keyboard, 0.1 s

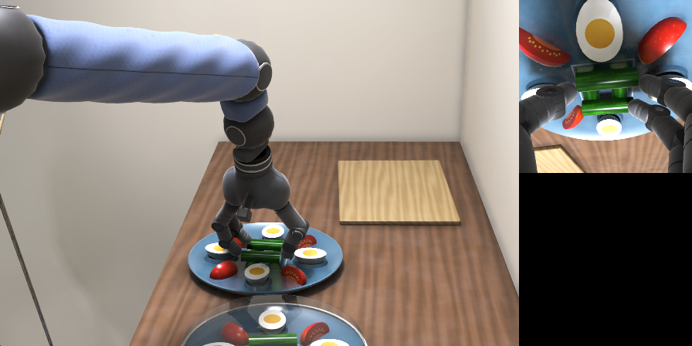R -15 632 1283, 5 94 34, -95 -6 31, 62, tips 0 -43 177, 15 45 178, -15 37 178. Base. Camera 1529, -1 36 93, 100 3 0

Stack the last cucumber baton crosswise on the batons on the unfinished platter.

> z8 middle 0 2 0
